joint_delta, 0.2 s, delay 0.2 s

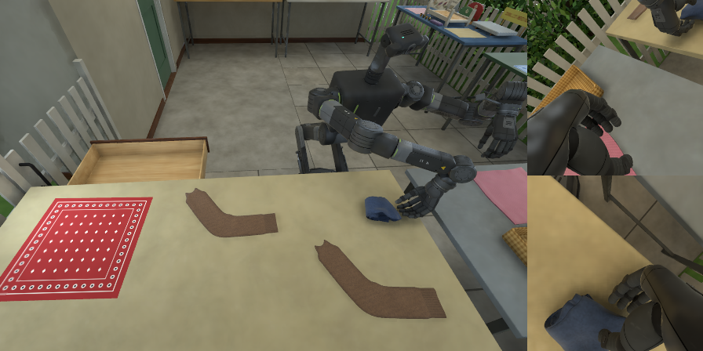R joints 110 -5 -99 51 92 -104 -31, 560 -42 175, -7 -83 -55, 4 55 -84, 36, tips 15 21 124, 21 72 126, 4 72 125, -13 73 122, -28 75 109. L joints 65 67 -12 118 86 -99 13, 446 332 294, 0 0 -100, -90 43 0, 40, tips 15 -20 124, 21 -74 125, 4 -74 125, -12 -75 122, -28 -76 109. Torso joints 152. Base. Camera 1008 -661 902, -68 14 -72, 18 98 2

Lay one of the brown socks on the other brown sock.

R529562581556533526510501t500501500i500499500m500500500r500500500l500499500 L496499502495502504487501t500500500i500500500l500500500 B500500500
